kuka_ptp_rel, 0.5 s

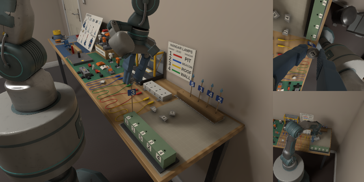R joints 18 11 122 -2 61 -124, 369 -116 1036, -24 4 -97, -93 -31 21, 30. Torso joints 187. Base. Camera 260 -640 1313, 22 83 -52, 96 -27 -2

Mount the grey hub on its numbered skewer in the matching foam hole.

PTP_REL {A1 0.70, A2 1.17, A3 1.25, A4 -0.24, A5 -2.44, A6 -0.48}
GRIP(0.0)
